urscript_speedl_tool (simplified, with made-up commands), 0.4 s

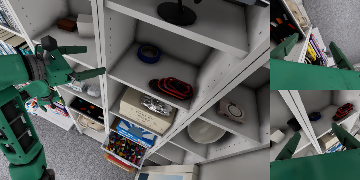R -95 321 332, 74 30 61, 64 0 -77, 104. L -416 883 435, 0 100 0, -89 0 -45, 104. Base. Camera 1857, 11 81 58, 99 -14 0

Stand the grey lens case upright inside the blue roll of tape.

right: speedl(in_tool([-0.012, -0.093, 0.022, -0.32, -0.09, 0.10]), a=5)
right: rq_move(52)
left: speedl(in_tool([0.000, 0.000, 0.000, 0.00, 0.00, 0.00]), a=5)
left: rq_move(0)
set_base([0.000, 0.000, 0.000])
